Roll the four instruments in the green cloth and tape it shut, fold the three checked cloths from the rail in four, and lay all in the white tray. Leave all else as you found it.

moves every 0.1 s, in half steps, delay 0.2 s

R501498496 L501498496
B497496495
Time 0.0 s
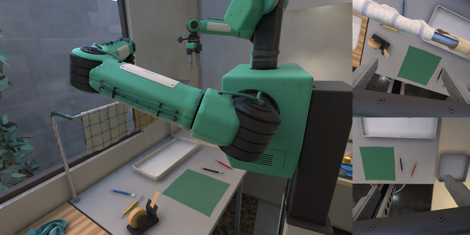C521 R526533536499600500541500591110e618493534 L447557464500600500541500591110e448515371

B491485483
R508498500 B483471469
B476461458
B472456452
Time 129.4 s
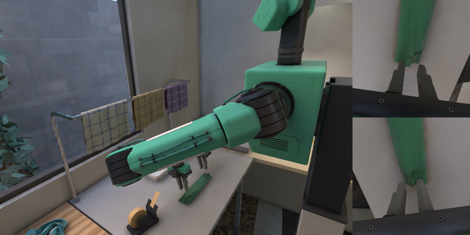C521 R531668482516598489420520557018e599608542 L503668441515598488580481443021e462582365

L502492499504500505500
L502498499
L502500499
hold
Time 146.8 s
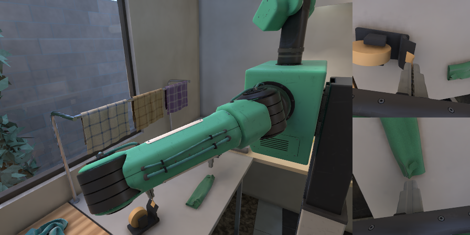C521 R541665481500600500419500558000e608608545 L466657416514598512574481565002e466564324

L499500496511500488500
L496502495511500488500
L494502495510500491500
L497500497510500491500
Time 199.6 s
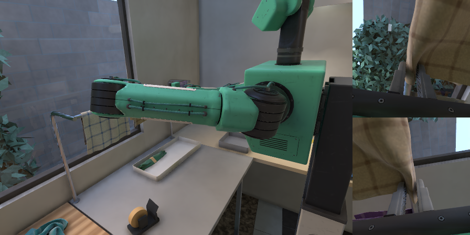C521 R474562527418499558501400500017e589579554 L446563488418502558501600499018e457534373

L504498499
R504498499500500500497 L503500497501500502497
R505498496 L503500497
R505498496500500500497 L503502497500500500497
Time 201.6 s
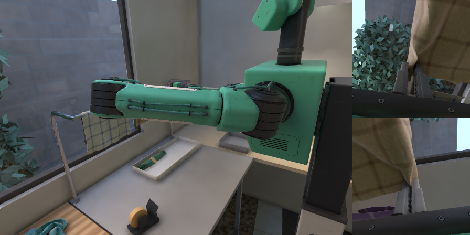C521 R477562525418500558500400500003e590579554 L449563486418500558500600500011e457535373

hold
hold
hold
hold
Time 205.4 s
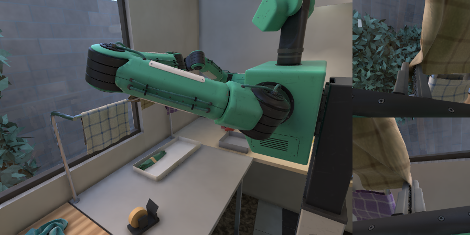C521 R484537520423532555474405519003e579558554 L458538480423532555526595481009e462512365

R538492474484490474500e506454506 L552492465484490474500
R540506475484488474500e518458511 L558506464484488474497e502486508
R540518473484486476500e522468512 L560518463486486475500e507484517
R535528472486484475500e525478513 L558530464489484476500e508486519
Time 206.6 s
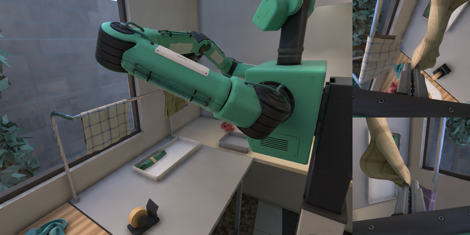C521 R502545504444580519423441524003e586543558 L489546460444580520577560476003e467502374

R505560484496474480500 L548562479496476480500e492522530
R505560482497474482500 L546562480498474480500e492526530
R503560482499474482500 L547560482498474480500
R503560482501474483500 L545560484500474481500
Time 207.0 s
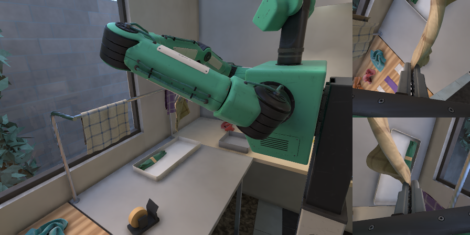C521 R503558502454589507412454510003e586550559 L500560455454588507588547490003e467503379

R501558483501474483500 L542558487501474483500
R499558482502474485500 L541558490502474485500
R496560480502472485500 L541560492504472484500
R497560482504472486500 L538560495504472484500
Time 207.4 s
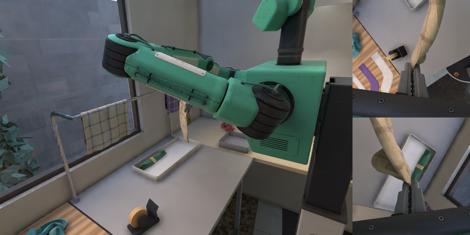C521 R503573498467595498406467490003e585556557 L510575452467594498594533510003e466509385

R494560481504472486500 L538560495504472486500
R494558481504472486500 L536558495504472486500e489552520
R494558481505472488500 L537560497506472486500e488558516
R492558480505472488500 L535560500507472488500e490556516
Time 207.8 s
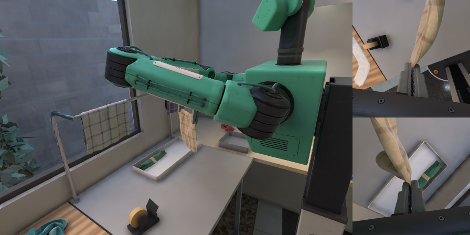C521 R502585495477597495407477472003e581561555 L517586451477597495593523528003e464517391

R492558480505470490500 L534558500505470488500
R492556481505470490500 L532556503505470490500
R490556482506472492500 L531556507506470492500
R489556478506470492500 L530556508506470492500
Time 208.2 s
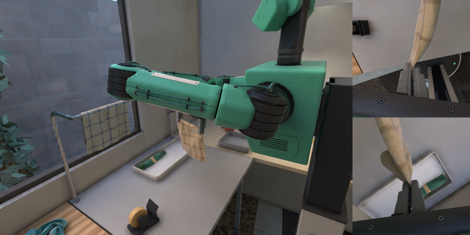C521 R500598491488599494413487453003e576566551 L525600451488599495587513548003e462528395

R489556478505470494500 L526554511506470492500
R489552476505470494500 L522552512506470494500
R490546480505472496500 L521548513505474496500
R490542482503476497500 L520542511505476496500
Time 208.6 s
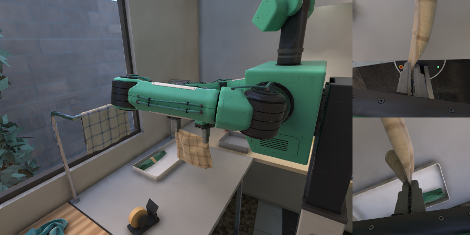C521 R497612486496600497427495432003e571570546 L531614453496600497572505569003e462538399

R494528487504484499500 L514528506503482497500
R498516492502490499500 L509516503502490499500
R501506496500494500500 L504508501502496499500
hold
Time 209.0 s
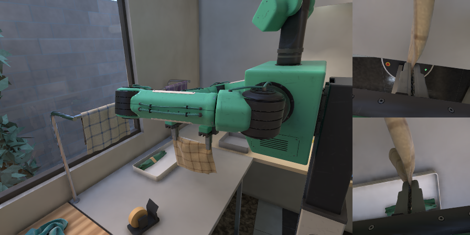C521 R494621483499600500440499420003e567573542 L535623455499600499559501580003e462546402

L502498499
hold
hold
hold
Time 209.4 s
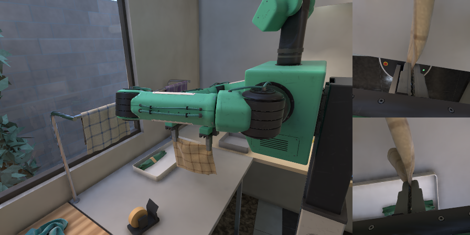C521 R494622483499600500442499419003e567574542 L535624456500600500558500581003e462547403

hold
hold
hold
hold
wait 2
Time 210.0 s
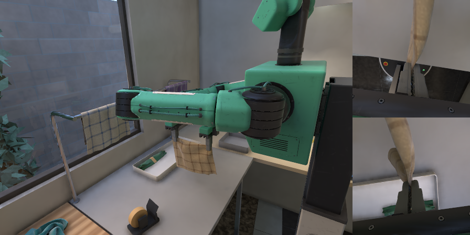C521 R494622483499600500442499419003e567574542 L535624456500600500558500581003e462547403

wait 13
R502498499
R505500503 L504500501
R508504506 L508504506
R512508513 L514510512
R519512521 L520514519e513506529
R523518528 L525518526
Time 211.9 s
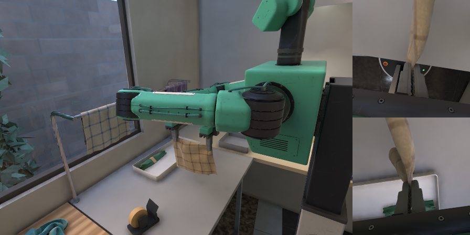C521 R495623483499600500442499419003e567574542 L536624456500600500558500581003e463548404

R526520532 L526520530
R526520532501500498500e527498519 L527522527
R526522530e526500517 L527522527
R523524527 L525524526
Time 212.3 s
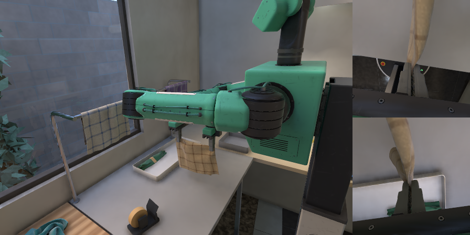C521 R499627489499600499442499419003e573576546 L540628462500600500558500581003e466550411

R523528527 L524526524
R522530525 L522530525
R520532523 L519534521
R516530518 L515532516
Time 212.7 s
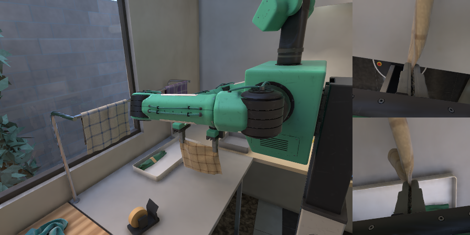C521 R503632495500600500442500419003e579577550 L545633467500600500558500581003e471555419

R513526515 L512526513
R509518508 L509518508
R506510505 L506510505
R502504501 L504504501
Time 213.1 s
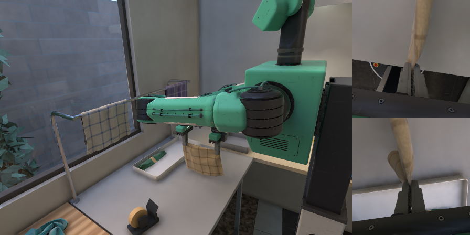C521 R507639500500600500442500419003e584580552 L549640472500600500558500581003e474560423

hold
hold
hold
hold
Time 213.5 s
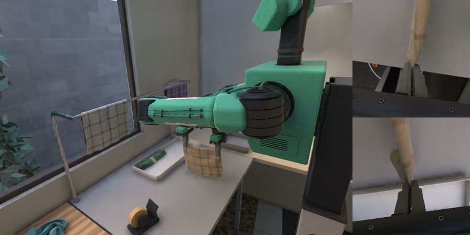C521 R508641501500600500442500419003e585580552 L550642473500600500558500581003e475561424

L499500498
R501498496 L499500496
hold
L499498496
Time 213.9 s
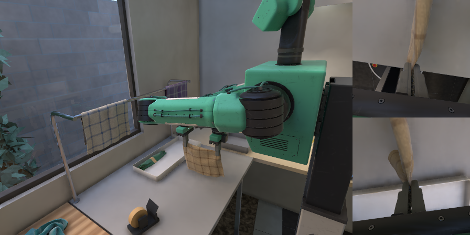C521 R508641501500600500442500419003e585580552 L550642473500600500558500581003e475561424

hold
hold
hold
hold
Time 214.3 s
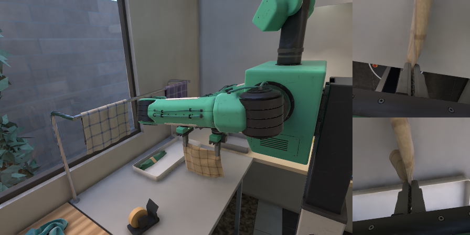C521 R508641501500600500442500419003e585580552 L550642473500600500558500581003e475561424

hold
hold
R498500494502498499500 L500502494
R495506491 L497506490
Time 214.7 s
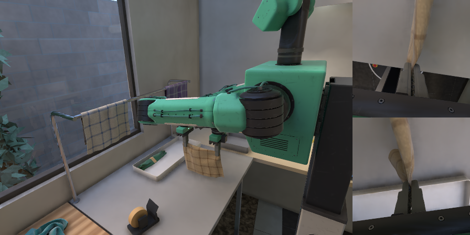C521 R508641501500600500442500419003e585580552 L550642473500600500558500581003e475561424

R492512486502500499500 L493512485501498498500
R490520482504500499500 L490518480503500497500
R487524477505500496500 L487524477505500496500
R484526474505500496500 L484528474505500496500e481512466
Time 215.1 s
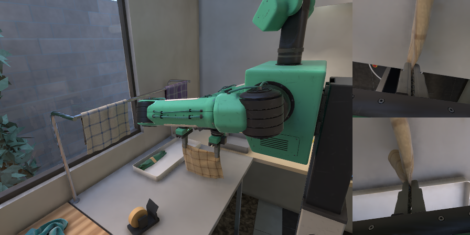C521 R506643499501600501442501419003e584581551 L548645471501600501558499582003e474562422

R483528472506500498500 L485530471505500496500e483514465
R486530473506498498500 L486530473505500496500e483516463
R484528476506498498500 L486528473505498496500
R484528474505500496500 L486528473505498496500
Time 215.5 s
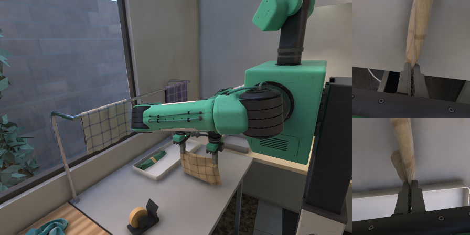C521 R503649495503600504442505419003e577584546 L545650466503600504558495581003e470565416

R486530473505500496500 L486530473505500496500
R486530473506500498500 L484530474505500496500
R484528474506500498500 L484528474505500496500
R484528474505500496500 L486528473505500496500
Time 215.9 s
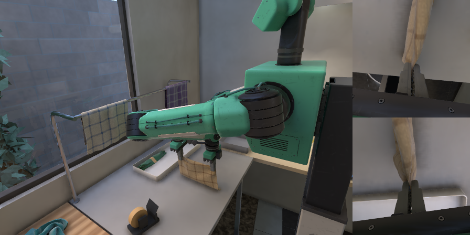C521 R499656489506599509443510419003e571587539 L541658460506599508557490581003e467570407

R484528474505500496500 L486528473505500496500
R484528476507500496500 L486528475507500496500e489510457
R484526476509498495500 L486528475508500493500
R486526475509498495500 L484526474508500493500
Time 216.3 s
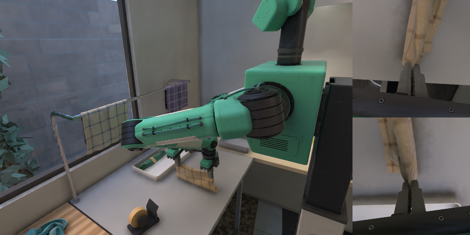C521 R496662484508599512443514419003e565590532 L538663455508599511557486581003e464573398

R486526473509500495500 L484526474509500495500
R484526474509500495500 L486526473509500495500
R484526476509500495500 L486528473508500493500
R486526475509500495500 L484528476508500493500
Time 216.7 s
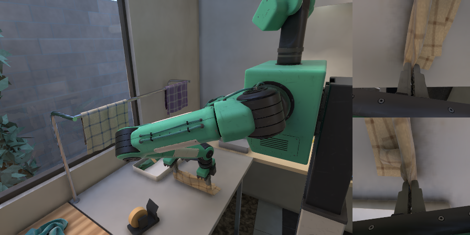C521 R491669478513597519444523420003e558593523 L534670449513597518556478580003e462576387

R486526475509500495500 L486526475508498493500e497506455
R484524476509500495500 L486526475509498495500
R484524476509500495500 L484526476509500495500
R484524474507500496500 L484526474509500495500
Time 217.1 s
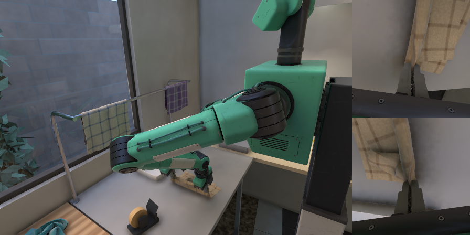C521 R488675473517596524445529422003e552595511 L530676445518596523555471578003e461579376

R487522477505500496500 L486522475507500496500
R488518481505500496500 L490518480505500496500
R494512487 L494512487
R497508490 L495508491
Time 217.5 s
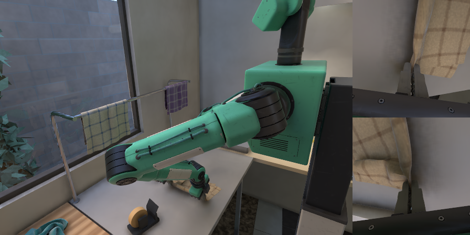C521 R484681467521593530446536424003e547597499 L526682438521593529554464576003e461581365

hold
L499506498
R501498502502500499500
hold
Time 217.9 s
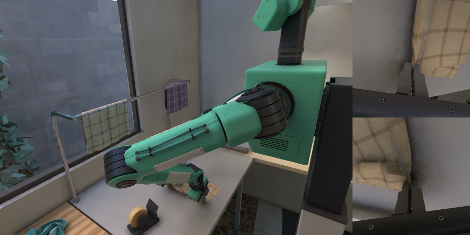C521 R483683465521593530446537424003e546598493 L525683437523592531553462576003e461581362

hold
hold
hold
R503496503
R506496505
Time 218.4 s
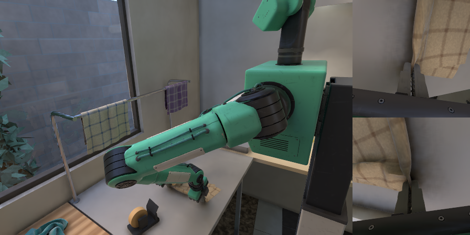C521 R482683465522593531446538425003e546598492 L525683437523592531553462576003e461581362

R505498503
hold
hold
L502498499500500500500
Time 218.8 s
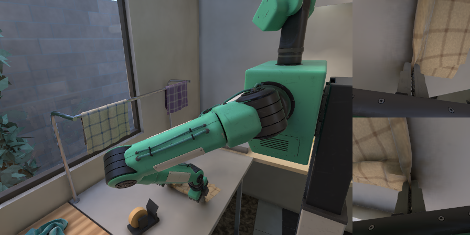C521 R483682466521593531446538425003e546598493 L525683437523592531553462576003e461581362

hold
hold
L502502501
L502498501500500500500
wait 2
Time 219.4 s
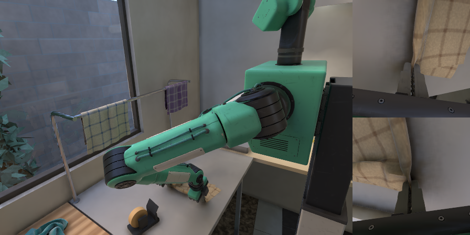C521 R483683466522593531446538425003e546598493 L525683437523592531553461575003e461581361

hold
hold
R502498501
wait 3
R502498499500500500510 L502504499499500502510
R502496499500500500508 L502508499497500503508
